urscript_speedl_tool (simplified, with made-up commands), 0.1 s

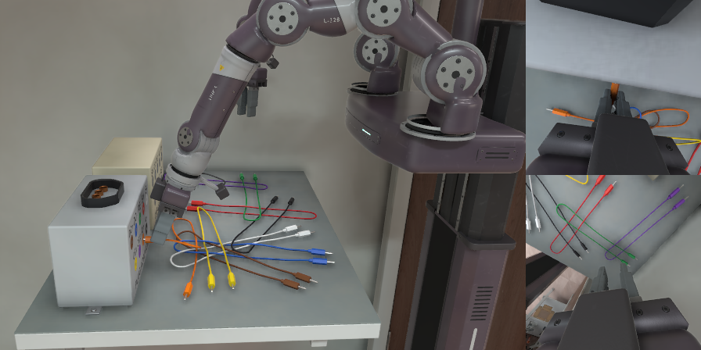R -35 289 1304, -3 100 -4, -78 0 63, 25. L -196 459 872, -36 93 -4, -10 0 100, 12. Base. Camera 524, 1 34 94, 100 -4 0

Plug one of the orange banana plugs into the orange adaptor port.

right: speedl(in_tool([-0.003, -0.001, -0.001, 0.00, 0.00, 0.00]), a=5)
right: rq_move(187)
left: speedl(in_tool([0.030, -0.001, 0.006, -0.03, 0.05, -0.01]), a=5)
left: rq_move(255)
set_base([0.000, 0.000, 0.00])
